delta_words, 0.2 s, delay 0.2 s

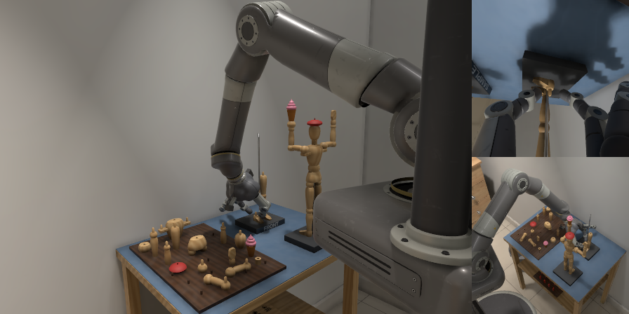R 56 397 1068, 33 81 48, -80 -3 60, 32, tips 0 -29 176, 30 123 159, 0 27 179, -30 123 159. Camera 454, -1 19 98, 100 3 0

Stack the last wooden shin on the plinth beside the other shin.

R left 19 up 12 near 12 open 1t500500500i500502498m500500499r500501499
